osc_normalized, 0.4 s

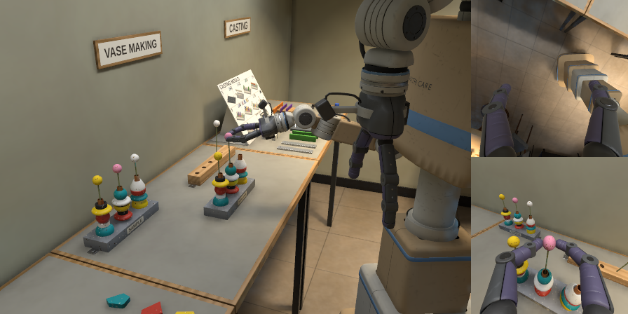R 515 -307 224, 96 -6 -28, -4 -100 7, 18, tips 0 -19 146, 0 16 146. L 323 368 371, 0 0 -100, 0 -100 0, 126, tips 0 75 146, 0 -74 147. Base. Camera 533 889 640, -3 -93 -38, -100 3 -1

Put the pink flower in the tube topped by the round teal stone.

[-0.006, -0.002, -0.161, 0.000, 0.000, 0.000, 0.94, 0.000, 0.000, 0.000, 0.000, 0.000, 0.000, 0.000, 0.000, 0.000, 0.000, 0.000, 0.000, -1.00, 0.000, 0.000, 0.000, 0.000, 0.000, 0.000, 0.000, 0.000, 0.000]
